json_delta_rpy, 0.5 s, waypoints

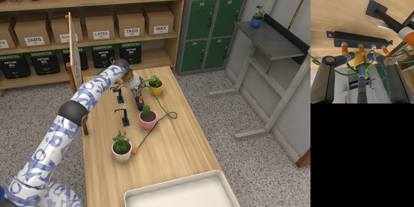R 558 572 112, 35 37 -86, 15 88 44, 31, tips 0 -28 146, 18 11 146, -18 10 146. Base. Camera 362 -349 953, 22 67 -71, 96 -27 5

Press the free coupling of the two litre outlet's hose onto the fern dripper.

{"arm": {"position": {"x": -21.0, "y": -33.0, "z": 55.2}, "rotation": {"roll": -0.1, "pitch": 0.1, "yaw": 0.0}, "thumb": {"thumb_x": 0.0, "thumb_y": -0.1, "thumb_z": 0.0}, "index": {"index_x": 0.1, "index_y": 0.7, "index_z": -0.1}, "middle": {"middle_x": -0.5, "middle_y": 0.5, "middle_z": -0.2}}, "base": {"forward": 0.2, "left": 0.0, "turn_left": 0.0}}
